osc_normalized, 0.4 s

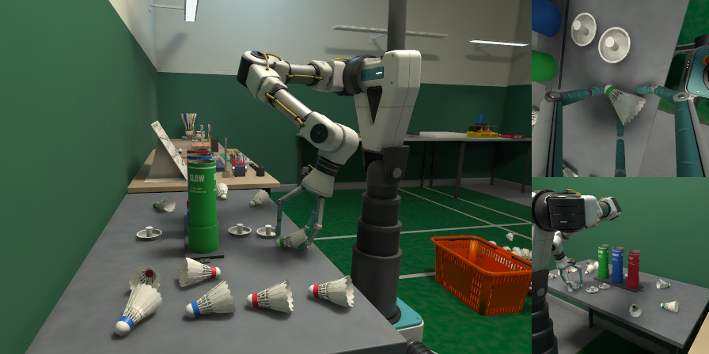R 363 121 28, 34 -15 -93, -85 36 -37, 70, tips 0 -42 199, 36 20 199, -36 20 199. Base. Camera 699 935 374, -29 -94 -20, -96 29 2

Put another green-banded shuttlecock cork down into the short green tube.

[0.000, 0.000, 0.000, 0.000, 0.000, 0.000, 0.26, 0.000, 0.033, 0.000, -0.034, -0.017, 0.000, 0.034, -0.013, 0.000, 0.000, 0.000, 0.000]
